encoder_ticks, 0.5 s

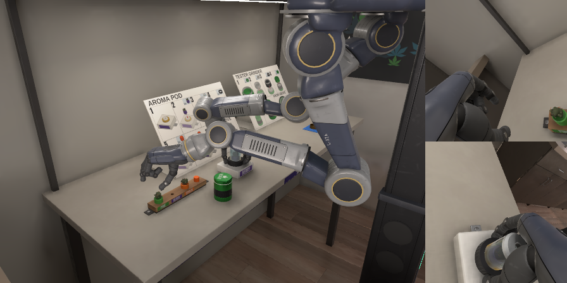R joints -43 49 30 36 -38 -115 153, 443 -29 45, 0 0 -100, -63 -78 0, 57, tips 10 11 124, 23 83 126, 4 83 125, -13 76 121, -27 80 109. L joints 34 -17 -14 116 155 41 -161, 421 363 131, 29 28 -91, -78 -49 -40, 24, tips 15 -20 124, 15 -74 126, 6 -44 74, -10 -40 66, -21 -39 60. Torso joints 750. Base. Camera -186 794 550, 62 -69 -39, -75 -67 -1
1556,2600,2384,2460,1612,740,3787,57,10,11,124,23,83,126,4,83,125,-13,76,121,-27,80,109,2431,1854,1888,3365,3812,2519,212,24,15,-20,124,15,-74,126,6,-44,74,-10,-40,66,-21,-39,60,750,0,0,2048

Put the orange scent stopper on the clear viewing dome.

1557,2601,2385,2459,1613,741,3788,73,14,2,124,22,91,126,4,91,125,-13,91,121,-27,90,108,2431,1854,1888,3365,3812,2519,212,24,15,-20,124,15,-74,126,6,-44,73,-10,-40,65,-21,-39,60,750,0,0,2048
